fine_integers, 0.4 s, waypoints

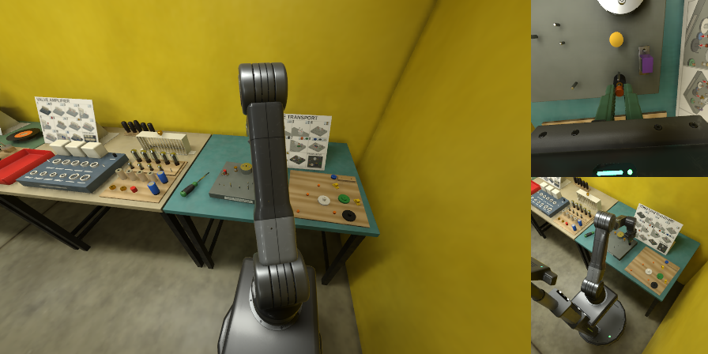R 602 94 935, 0 0 -100, 100 -5 0, 12. Base. Head 8 43. Camera -86 13 1527, 72 10 -69, 14 -99 0
60212,9374,93473,-22773,-21602,35,1207,0,0,0,1410,7590

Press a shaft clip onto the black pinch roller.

60163,9271,92966,-22796,-21586,-11,0,8,0,0,1304,7549
